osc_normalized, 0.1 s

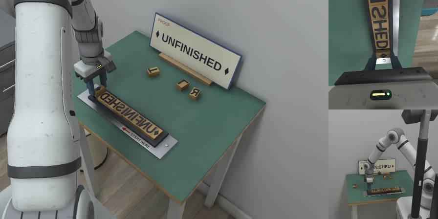R 436 381 44, 0 0 -100, -100 -2 0, 39. Camera 36 -217 745, 52 41 -75, 66 -75 5

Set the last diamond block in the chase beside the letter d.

[0.002, -0.011, -0.007, 0.000, 0.000, 0.007, 0.46]
